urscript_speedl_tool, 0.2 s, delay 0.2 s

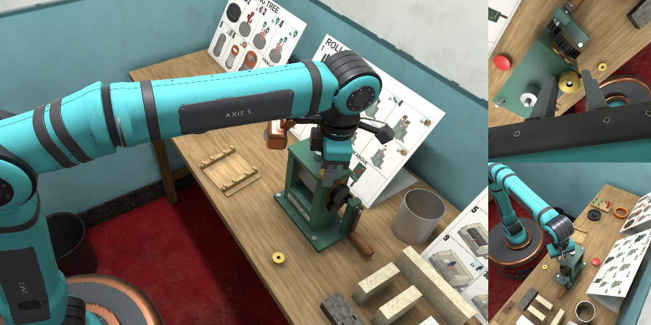R 169 578 506, 0 100 0, -7 0 -100, 35. Camera 800, 0 73 68, 100 0 0

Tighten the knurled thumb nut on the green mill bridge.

speedl(in_tool([0.000, 0.000, 0.000, 0.00, 0.00, 0.00]), a=5)
rq_move(255)
